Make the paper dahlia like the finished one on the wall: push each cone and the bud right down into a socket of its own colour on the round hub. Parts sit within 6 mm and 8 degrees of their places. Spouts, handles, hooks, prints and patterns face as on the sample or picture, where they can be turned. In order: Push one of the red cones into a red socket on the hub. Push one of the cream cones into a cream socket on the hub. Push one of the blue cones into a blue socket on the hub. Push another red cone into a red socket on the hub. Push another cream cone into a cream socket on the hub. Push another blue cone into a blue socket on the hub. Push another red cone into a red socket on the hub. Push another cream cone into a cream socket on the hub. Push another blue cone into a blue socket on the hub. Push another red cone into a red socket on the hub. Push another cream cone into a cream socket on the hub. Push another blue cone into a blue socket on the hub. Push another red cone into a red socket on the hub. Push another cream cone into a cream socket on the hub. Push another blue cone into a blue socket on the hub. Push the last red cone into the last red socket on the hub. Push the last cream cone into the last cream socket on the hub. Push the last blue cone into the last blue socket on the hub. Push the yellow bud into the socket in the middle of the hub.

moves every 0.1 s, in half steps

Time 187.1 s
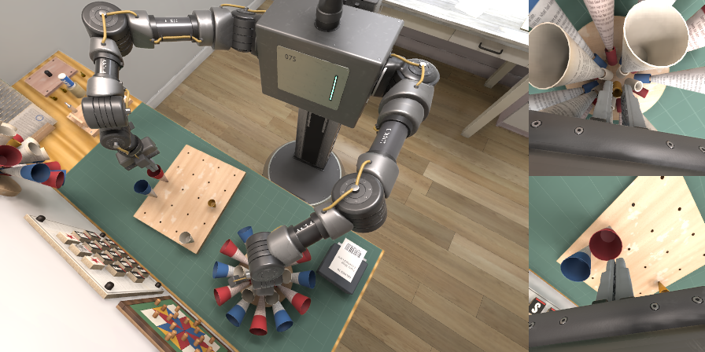C566 R388688344501600499585500553001e390603404 L483713256490599499497501600014e540626289

R475518513
R491512505502500501500
hold
hold
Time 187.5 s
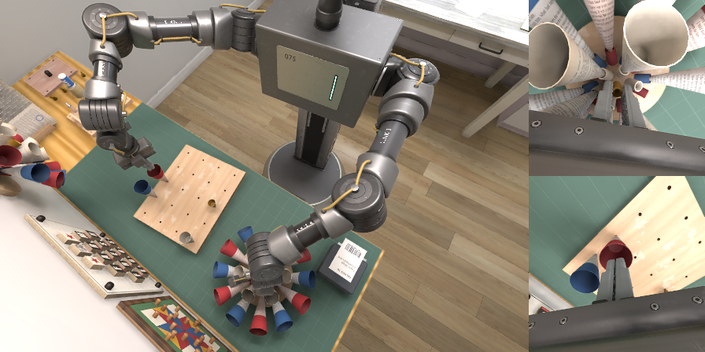C566 R385690346500600500585499553001e389604404 L483713256490599499497501600014e540626289

hold
hold
hold
R498506499 L498496504500498500500
R498514499 L499490502500494500500
